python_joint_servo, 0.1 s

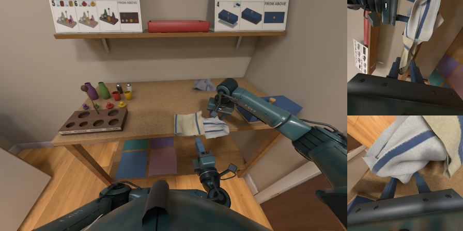R joints 59 43 -55 92 -127 96 66, 548 -281 58, 24 -12 -96, 47 88 0, 47. L joints 33 -11 -94 85 -56 -98 2, 398 -142 58, 100 2 0, 0 -7 -100, 25. Torso joints 301. Base. Head -6 41. Camera 113 -8 476, 75 -7 -66, -10 -100 0
right.servo_j([1.027, 0.749, -0.961, 1.603, -2.211, 1.676, 1.144])
right.gripper.move(0.047)
left.servo_j([0.580, -0.183, -1.647, 1.485, -0.982, -1.712, 0.034])
left.gripper.move(0.025)
torso.move(0.301)
base.move(0.000, 0.000, 0.000)
head.move(-0.099, 0.722)

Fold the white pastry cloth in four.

right.gripper.move(0.040)
head.move(-0.096, 0.722)
